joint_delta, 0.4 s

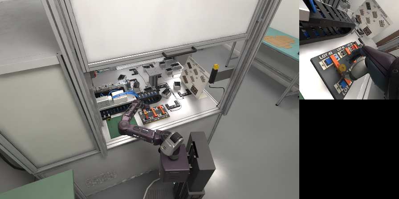R joints 94 13 90 103 -111 -55 30, 212 -579 89, 0 0 -100, -77 -64 0, 32, tips 12 17 104, 20 62 105, 5 62 105, -8 34 53, -18 33 49. Torso joints 601. Base. Camera 200 480 1252, -2 -72 -69, -100 3 0

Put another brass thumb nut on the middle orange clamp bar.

R503500494499496495499502t500496502i499505501m499495498r500500502l500500500 B500500500
